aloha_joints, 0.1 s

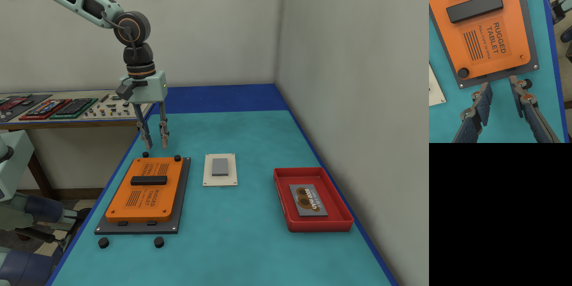R joints 14 22 -5 102 2 55 -86, 484 -146 70, 1 -1 -100, -92 40 -1, 32. Torso joints 221. Base. Camera 429 -745 400, 30 80 -52, 93 -38 -4
[0.236, 0.380, -0.091, 1.787, 0.039, 0.965, -1.502, 0.23, 0.221, 0.000, 0.000, 0.000]

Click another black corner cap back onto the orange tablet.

[0.190, 0.312, -0.078, 1.915, 0.029, 0.911, -1.441, 0.24, 0.221, 0.000, 0.000, 0.000]
